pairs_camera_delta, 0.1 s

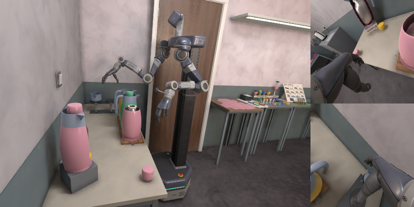R -415 -192 1559, -4 96 28, -85 12 -52, 96, tips 15 -20 118, 21 114 119, 4 115 120, -13 115 117, -28 110 99. L 35 100 1119, -7 95 29, 45 -23 86, 67, tips 15 -6 124, 24 -87 125, 7 -87 125, -10 -41 65, -22 -39 59. Base. Camera 635, 8 -95 -29

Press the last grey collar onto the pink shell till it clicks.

R: position x=-45 y=-3 z=+21 rotation rx=-0.8 ry=+8.8 rz=+3.6 thumb thumb_x=+0 thumb_y=+0 thumb_z=+0 middle middle_x=+0 middle_y=+0 middle_z=+0 ring ring_x=+1 ring_y=+0 ring_z=+0 little little_x=-1 little_y=+3 little_z=-3 | L: position x=+0 y=+0 z=+0 thumb thumb_x=+0 thumb_y=+0 thumb_z=+0 index index_x=+0 index_y=-1 index_z=+0 middle middle_x=+0 middle_y=+1 middle_z=+0 ring ring_x=+0 ring_y=+0 ring_z=+0 little little_x=+0 little_y=+0 little_z=+0 | base forward=+0 left=+0 turn_left=+0.0
